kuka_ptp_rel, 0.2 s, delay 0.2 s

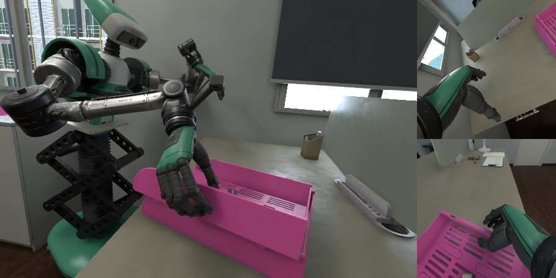R joints 53 57 -30 84 19 -86 124, 632 -544 107, 59 -7 -81, -22 -97 -7, 36, tips 15 21 124, 21 72 125, 4 71 125, -12 72 122, -27 76 109. L joints 97 29 -62 112 57 -106 69, 512 31 258, 0 0 -100, -100 0 0, 96, tips 15 12 123, 21 -106 124, 4 -106 125, -13 -107 122, -28 -104 102. Torso joints 166. Camera 671 -852 287, -15 96 -24, 98 17 7

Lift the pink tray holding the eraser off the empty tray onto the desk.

R: GRIP(23.3)
R: SET_thumb({thumb_x 0.0, thumb_y 1.9, thumb_z 0.0})
R: SET_index({index_x 0.0, index_y -2.9, index_z 0.0})
R: SET_middle({middle_x 0.0, middle_y -3.0, middle_z 0.0})
R: SET_ring({ring_x 0.0, ring_y -3.0, ring_z 0.0})
R: SET_little({little_x -0.1, little_y -3.0, little_z 0.0})
